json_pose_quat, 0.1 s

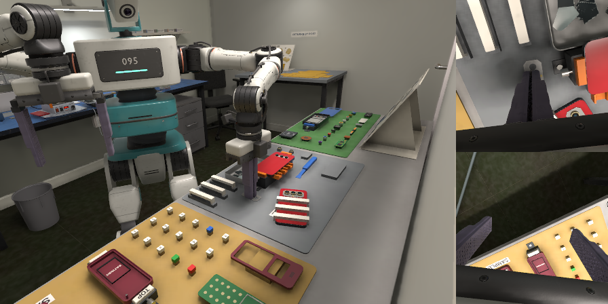R 520 -130 191, 0 0 -100, 0 100 0, 128. L 540 264 14, 0 1 -100, -51 86 1, 3. Camera 1133 39 417, -88 25 -40, 29 96 -5
{"right": {"position": [0.520, -0.130, 0.191], "rotation": [0.001, 0.000, 1.000, 0.000], "gripper": 0.128}, "left": {"position": [0.540, 0.264, 0.014], "rotation": [0.001, 0.266, -0.964, -0.003], "gripper": 0.003}}

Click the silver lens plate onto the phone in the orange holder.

{"right": {"position": [0.521, -0.131, 0.190], "rotation": [0.000, 0.000, 1.000, 0.000]}, "left": {"position": [0.545, 0.255, 0.011], "rotation": [0.001, 0.265, -0.964, 0.000], "gripper": 0.007}}
